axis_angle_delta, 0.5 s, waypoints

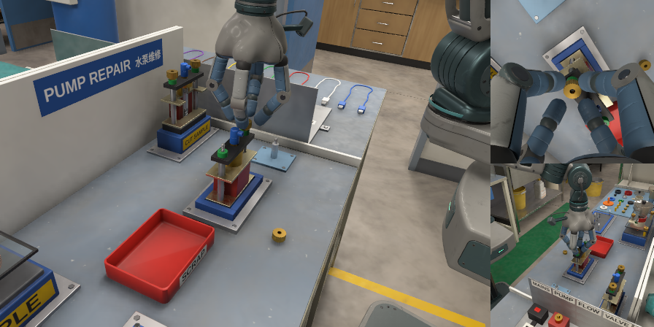R 505 236 151, 0 0 -100, -38 92 0, 28, tips 0 -23 157, 23 0 157, 0 23 157, -23 0 157. Camera 186 699 408, 47 -70 -54, -80 -60 7

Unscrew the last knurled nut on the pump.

position: 0.0 0.0 0.0; rotation: 0.00 0.00 -1.00 67.9; gripper: 2.8; thumb: 0.0 0.1 0.0; index: 0.0 0.0 0.0; middle: 0.0 0.0 0.1; ring: 0.0 0.0 0.0
